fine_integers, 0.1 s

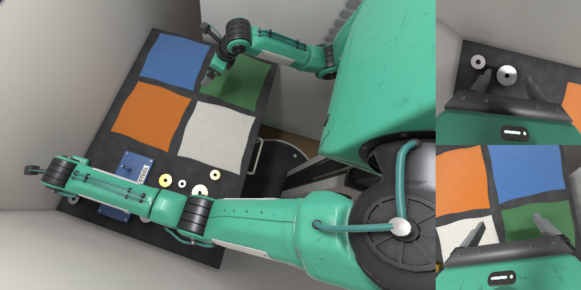R 476 -165 949, 43 1 -90, 1 -100 -1, 110. L 754 352 884, 38 3 -92, 10 -99 1, 76. Base. Camera 276 290 1606, 10 -28 -96, -94 -35 0
47551,-16500,94883,-30521,-94,-6944,11000,75375,35237,88372,-30660,-1559,-6063,7600,0,0,0

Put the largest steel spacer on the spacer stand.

47562,-16518,94870,-30519,-93,-6943,11000,75478,35172,86943,-30657,-1554,-6077,7600,13,0,0
